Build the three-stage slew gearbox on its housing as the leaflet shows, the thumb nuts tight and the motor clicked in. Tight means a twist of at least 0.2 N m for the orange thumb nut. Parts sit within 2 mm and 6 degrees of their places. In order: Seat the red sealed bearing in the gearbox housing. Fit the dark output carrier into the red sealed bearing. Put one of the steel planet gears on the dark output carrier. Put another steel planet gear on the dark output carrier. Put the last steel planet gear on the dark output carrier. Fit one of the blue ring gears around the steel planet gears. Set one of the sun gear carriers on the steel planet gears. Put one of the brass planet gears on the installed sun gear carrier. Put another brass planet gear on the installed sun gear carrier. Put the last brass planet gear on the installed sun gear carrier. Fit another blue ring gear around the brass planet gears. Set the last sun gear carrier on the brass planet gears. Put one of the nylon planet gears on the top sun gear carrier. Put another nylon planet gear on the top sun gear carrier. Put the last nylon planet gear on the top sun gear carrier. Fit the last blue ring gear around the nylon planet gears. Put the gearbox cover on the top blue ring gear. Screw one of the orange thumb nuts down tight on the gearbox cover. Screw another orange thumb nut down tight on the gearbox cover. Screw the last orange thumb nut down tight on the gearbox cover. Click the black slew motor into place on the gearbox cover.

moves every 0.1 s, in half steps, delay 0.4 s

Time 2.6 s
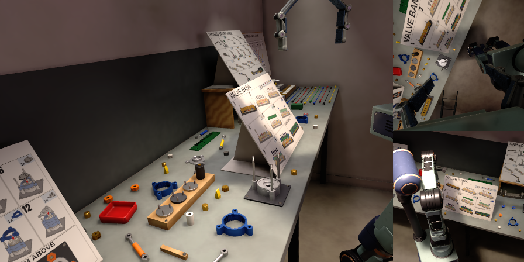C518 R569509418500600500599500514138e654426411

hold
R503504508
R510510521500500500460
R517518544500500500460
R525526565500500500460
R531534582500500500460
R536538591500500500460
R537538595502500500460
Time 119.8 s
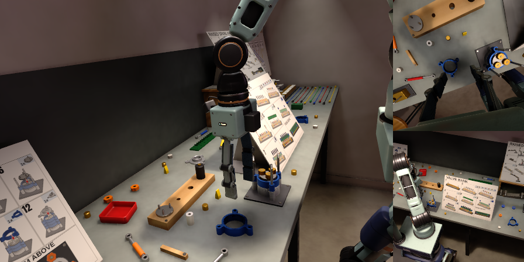C518 R513577382501600500563499578070e567440378

R501508502498500501500
R500504500
hold
hold
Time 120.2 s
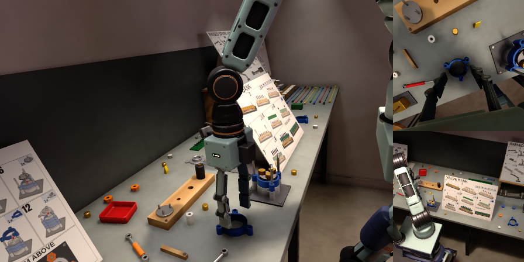C518 R509589377501600501565499576070e558447374

hold
hold
R498506501
R498514501
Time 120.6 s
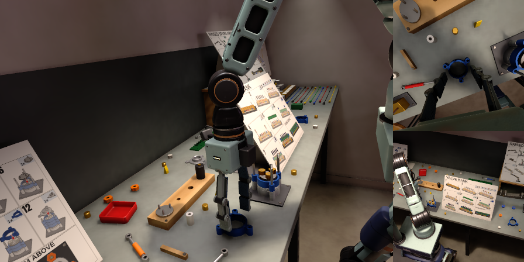C518 R509590377500600500565500576070e557448375

R498522501
R499524503
R501520502
R500512500
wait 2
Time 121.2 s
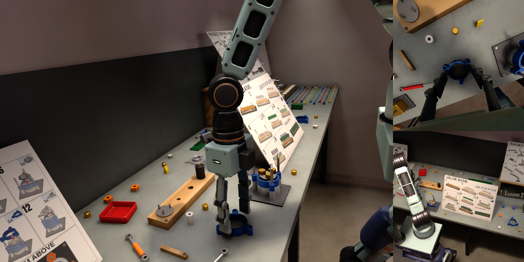C518 R509593377500600500565500576070e555449375

R502500499500500500460
R502500499500500500460
R500500500500500500460
R500500500500500500460
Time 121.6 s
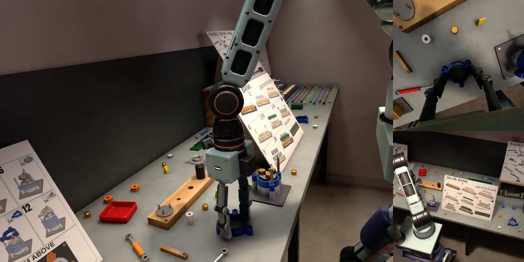C518 R509596377500600500565500576070e553451375

R500500500500500500490
R500500500500500500490
R500500500500500500490
hold
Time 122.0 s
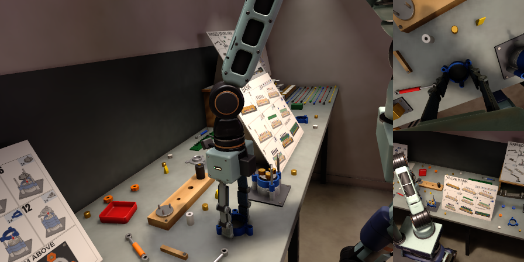C518 R509596377500600500565500576058e553451375

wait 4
R500486500
R500466500500498500500
R502438503500490500500
R508418509500480500500
R521412527500462500500
R536418543502444499500
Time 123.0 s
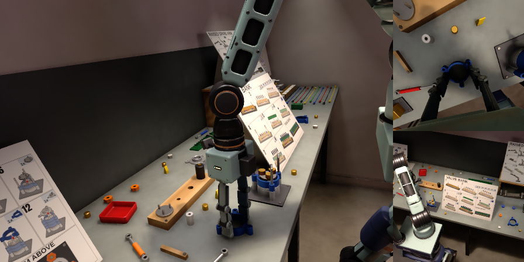C518 R509595377500600500565500576058e554451375

R548432555501434497500
R553446559501432497500
R555456562499430498500
R557462566500430500500
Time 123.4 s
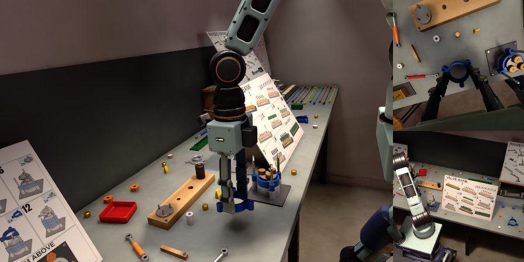C518 R511579380499600500552500586058e566441379

R561468571502434499500
R561476571502438499500
R551496560502450499500
R539516544502466499500
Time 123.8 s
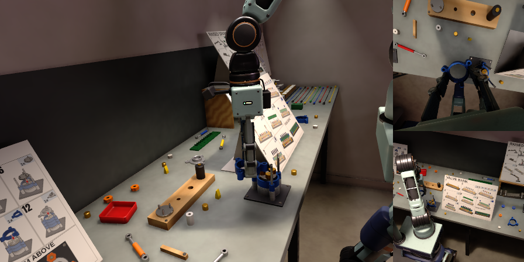C518 R523566392500600500503500600058e582432388

R520528525501482497500
R505528508502492499500
R500518500502498499500
R501508497
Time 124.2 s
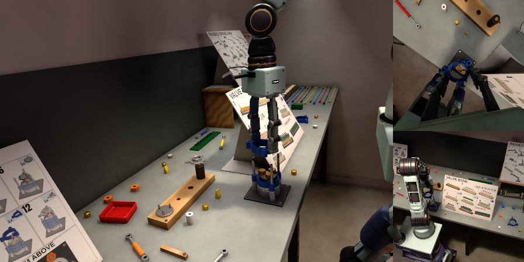C518 R535562406499600499460500591058e594428392

hold
R498500501
hold
hold
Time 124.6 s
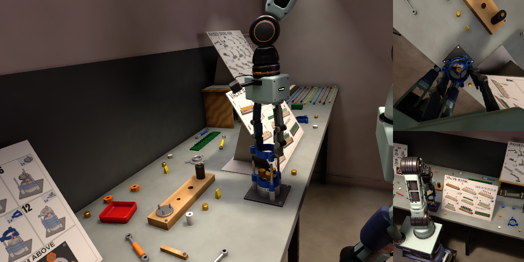C518 R538567409500600500452500587058e590429394

hold
R500506500
R500514500
R500524500
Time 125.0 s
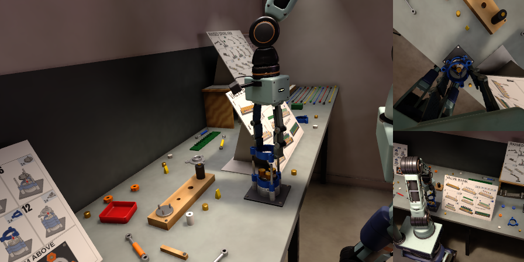C518 R538568409500600500452500588058e590430394

R500530500
R498540501
R500544500
R500540500
R500530500
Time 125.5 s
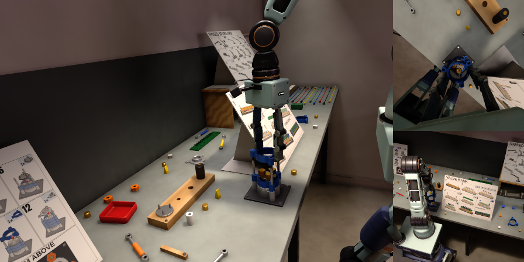C518 R538570409500600500452500588058e587430395

R501524502e474512500
R501520502
R500512500
hold
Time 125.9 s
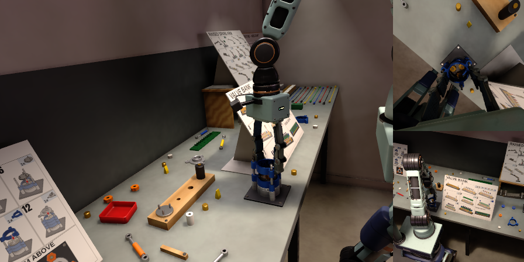C518 R537579409500600500452500588058e579434397

hold
R501500502500500500510
R501500502500502500508
hold
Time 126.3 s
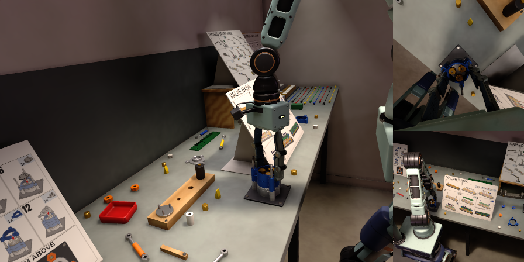C518 R537583409500600500452500588058e575436397

R499500498500500500500
hold
R500500500
hold
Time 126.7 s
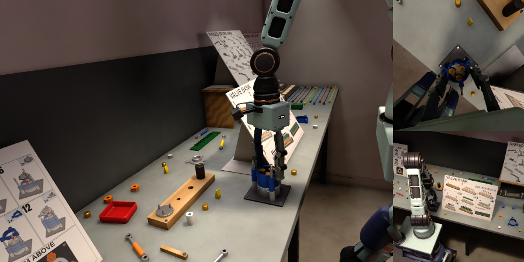C518 R538583409500600500452500588066e575436397

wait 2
R500484500
R500466500
R500442500
R497426499
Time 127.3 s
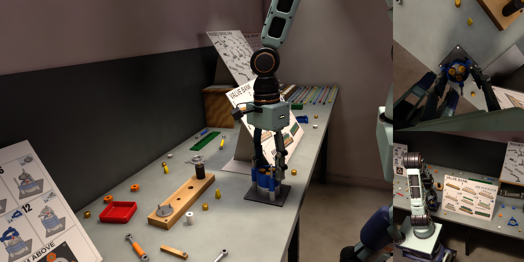C518 R537583409500600500452500588066e575436397

R486428497500504500500
R472444494500510500488
R442468487499520498500
R416488479499528498500
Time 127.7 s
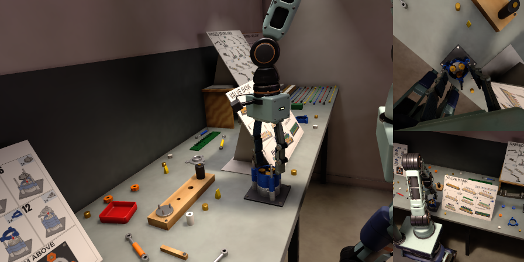C518 R538576409500600500452500588066e582432395

R405504477499532498500
R411512478500534500500
R419514480501536502500
R425514481501536502500
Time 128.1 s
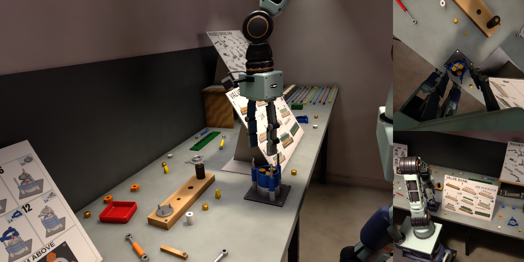C518 R531564408500600500459500591056e588430393

R425516481499536503500
R426516483499536503500
R427516482499536503500
R427516482501536502500
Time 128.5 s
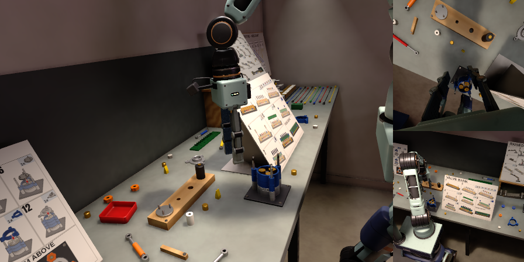C518 R512565403501600500484500599054e574436391

R426518483500536500500
R420520481499536503500
R416526479499534503500
R414532479501534502500
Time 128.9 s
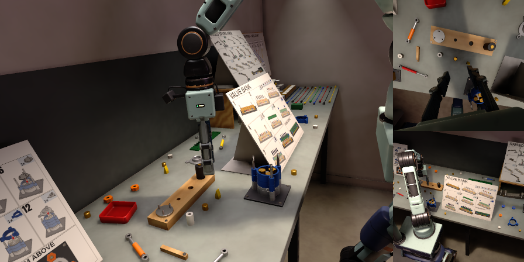C518 R496569399501600500511500599054e561443388

R425542481501528502500
R442548487499520503500
R468540494499512503500
R489530497
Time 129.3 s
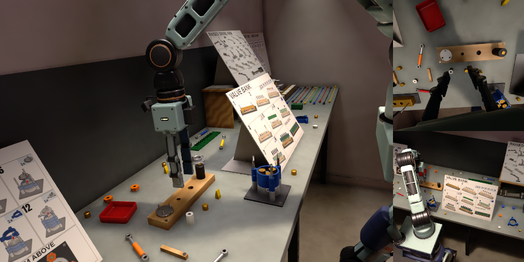C518 R479573395501600500537500593054e549454385

R500518500
hold
R500502500
hold
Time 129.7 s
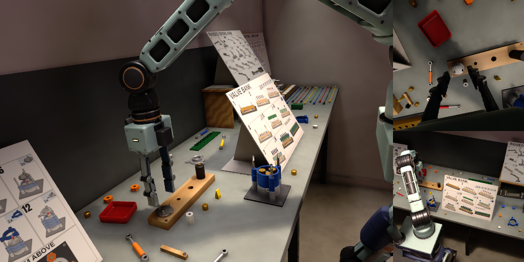C518 R466582392501600500552499585054e539467382

R500500500
hold
hold
hold
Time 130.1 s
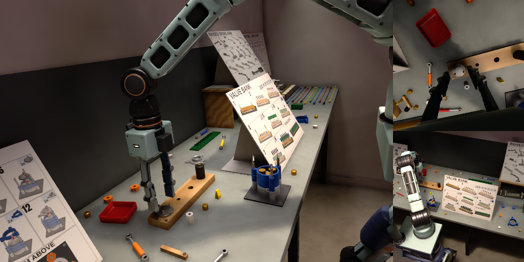C518 R466584392500600500552500585054e539468382

R500510500
R501520502
R501526502
R500526500
R500520500
R500510500
hold
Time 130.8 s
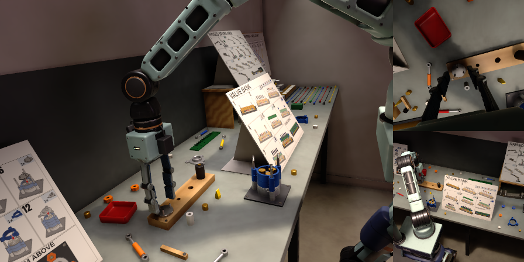C518 R466586392500600500552500585054e538469382

R500502500
R500502500500500500460
R500500500500500500460
R500500500500500500460
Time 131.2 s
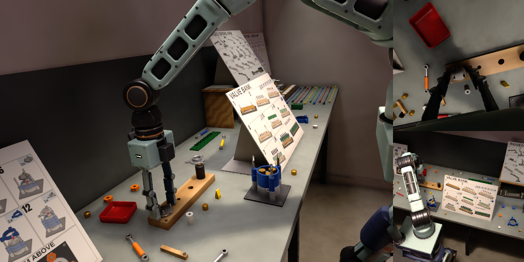C518 R466590392500600500552500585054e537471382

R500500500500500500460
R500500500500500500490
R500500500500500500490
R500500500500500500490
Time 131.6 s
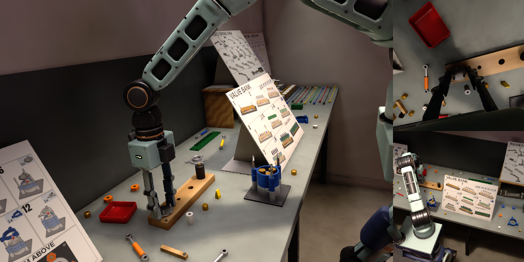C518 R466591392500600500552500585044e537471382

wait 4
R500484500
R500466500
R508442502
R525426506
R548424513
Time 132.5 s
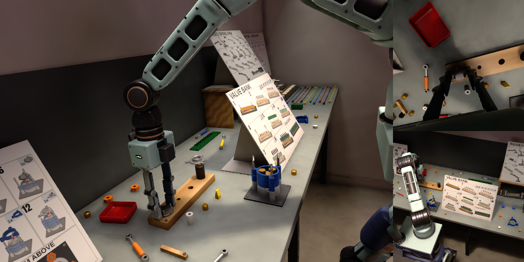C518 R466591392500600500552500585044e537471382

R572432517
R586448521
R595460523
R597470524
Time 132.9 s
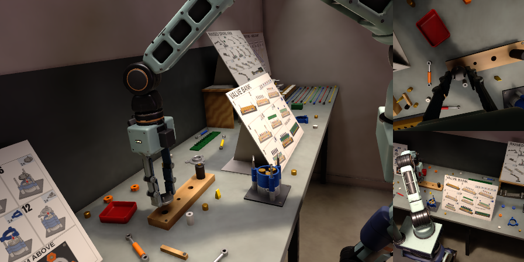C518 R468580393500600500552500585044e542463383

R599474523
R599476523
R600476525
R601478526
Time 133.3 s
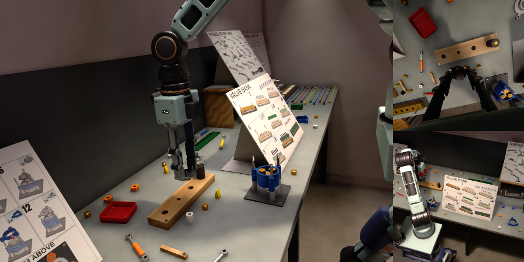C518 R486568397499600500552501585044e556447384

R600480525
R599488523
R597496524
R578512520501500497500
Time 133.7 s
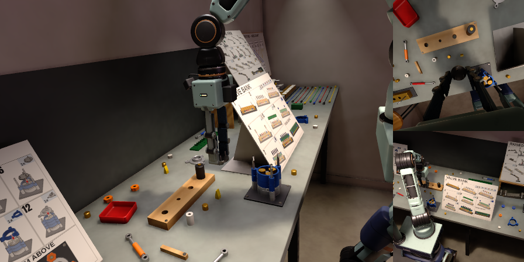C518 R507563402499600500552501585044e573436387

R552532512
R526552507
R509562504
R500550500e452518495
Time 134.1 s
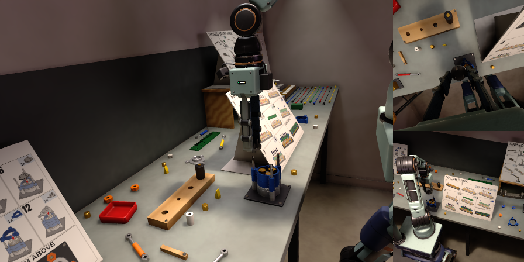C518 R529560407499600499552501585044e589429389

R500532500
R500516500
R500508500
hold
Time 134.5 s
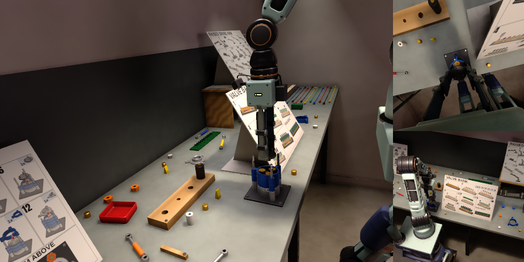C518 R536570409501600500552500585044e585431390

hold
hold
hold
hold
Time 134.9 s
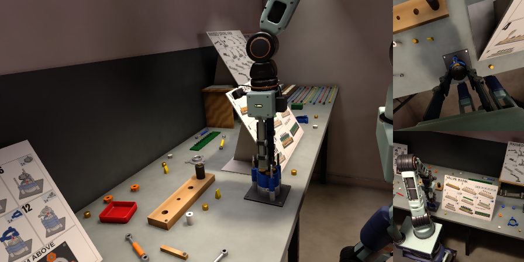C518 R536575409500600500552500585044e581433390

R500506500
R500514500
R500518500
R498518501
R500512500
hold
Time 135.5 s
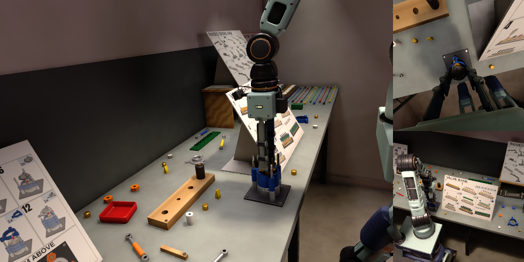C518 R536576409500600500552500585044e580433390

hold
R500500500500500500510
R500500500500500500507
hold
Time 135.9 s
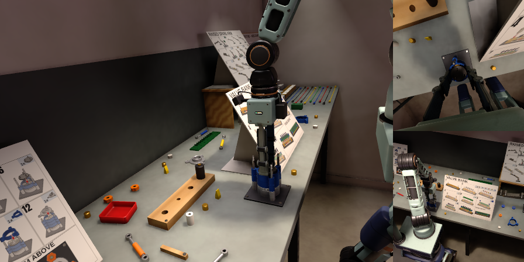C518 R536579409500600500552500585044e577434390

hold
hold
hold
R500484500
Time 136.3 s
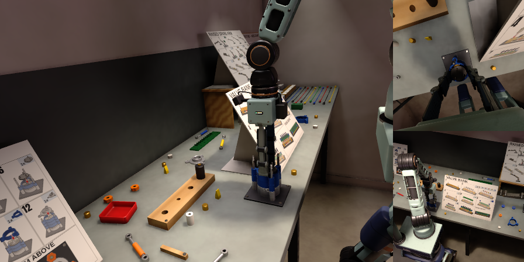C518 R536579409500600500552500585051e577434390

R500466500
R500444500
R495432496500498500478
R476440477
R456462457499496498500
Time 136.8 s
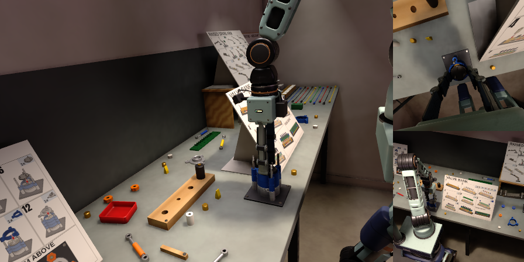C518 R536577409500600500552500585051e578434390

R436486439501492497500
R425502429500490500500
R421512422500490500500
R424516423500490500500
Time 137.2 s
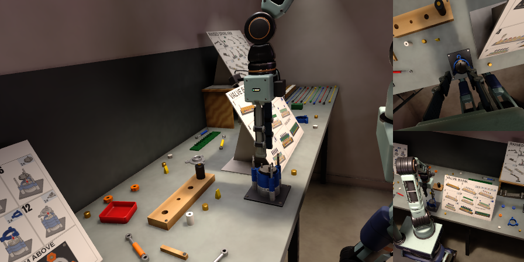C518 R533564405500600500551501586039e589430389

R421518422498488501500
R421518422498486501500
R423520426499486503500
R423520426499486503500
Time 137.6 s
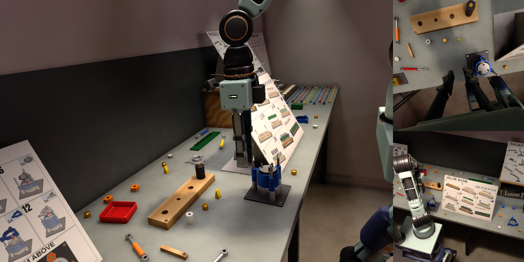C518 R517565390501600500545499589029e580433384

R422520424498488501500
R422520424498488501500
R423522426499488503500
R424526427499488503500
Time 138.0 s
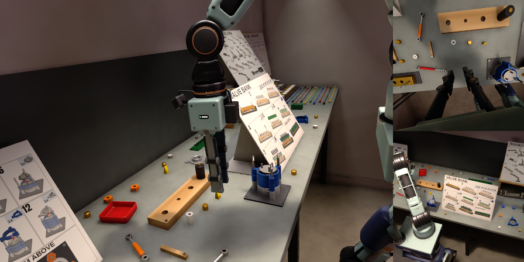C518 R500569374501600501536499593029e567440377

R428536430499490503500
R433546434498490501500
R447558448498492501500
R464564468498494504500
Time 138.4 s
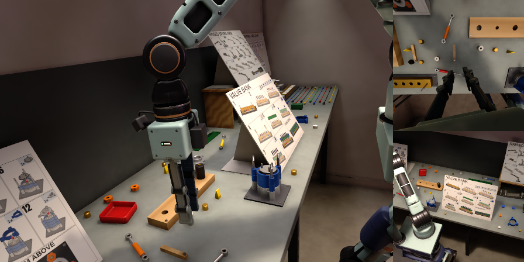C518 R483573358501600501527499596029e554452369

R483552485
R495534496
R500518500
R501508502500500500500
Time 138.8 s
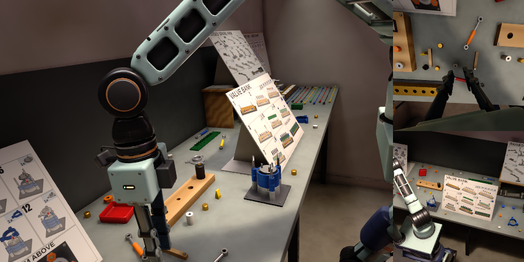C518 R470584345502600501520499598029e543468363

hold
hold
hold
hold
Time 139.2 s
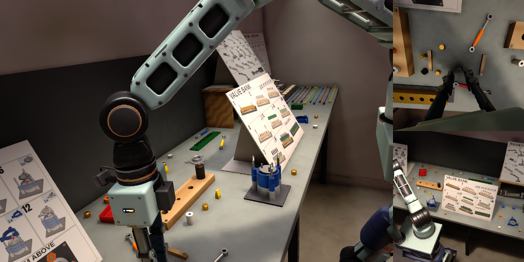C518 R469590344501600500520500598029e540473362

hold
R500508500500502500500
R499516503500504500500
R499524503500504500500
R501524502
R500520500
R500512500
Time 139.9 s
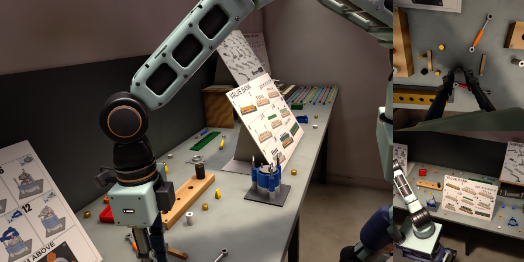C518 R469591344501600500520500598029e539474361

R500506500
hold
R500500500500500500471
hold
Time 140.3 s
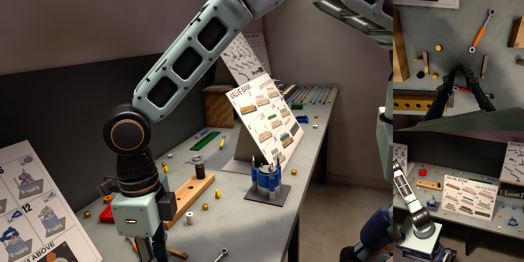C518 R469596344501600500522500598029e538476361

hold
hold
hold
hold
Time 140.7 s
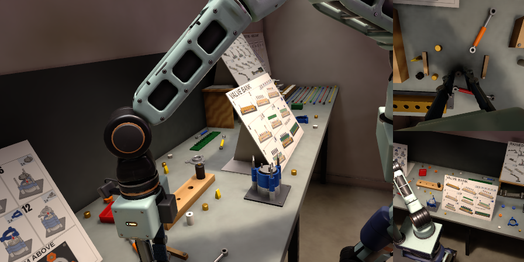C518 R469596344501600500522500598029e538477361

hold
hold
R500486500
R500466500
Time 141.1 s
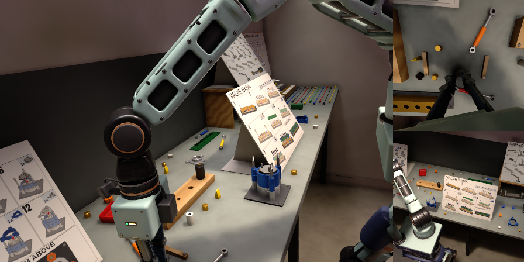C518 R469596344501600500522500598016e538477361

R505438504500498500500e521462499
R512420511500494500500
R531418528500488500500
R551428548502484499500
R565444563501482497500
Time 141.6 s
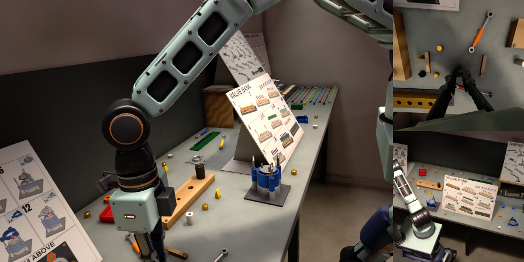C518 R469592344501600500522500598016e539475361

R571458569501480497500
R575470571501478497500
R576474573501476497500
R577478574501476497500
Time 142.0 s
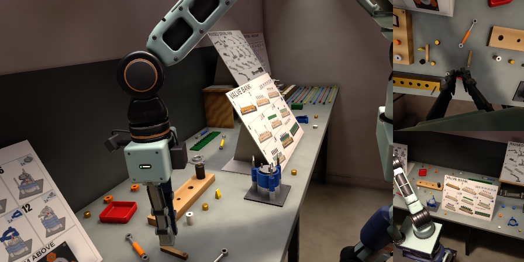C518 R477575352499600500512500599016e548460365

R577478574501476497500
R578478572501474497500
R578478572502474499500
R577480574502476499500
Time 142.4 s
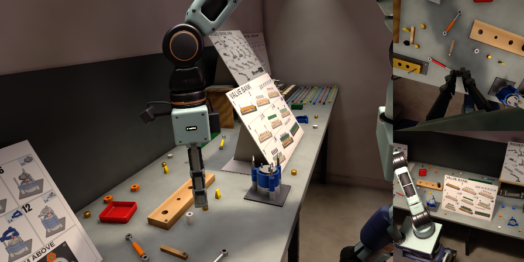C518 R494569367500600500495500600016e559446375

R578478576501476497500
R576480573501478497500
R577482574501478497500
R579486573502480499500
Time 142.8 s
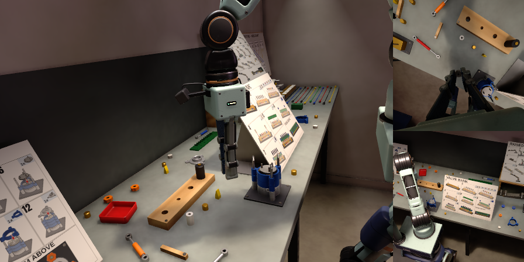C518 R511564383500600500476500597016e573436384

R576494573502482499500
R561510561502486499500
R546526544501490497500
R524532523
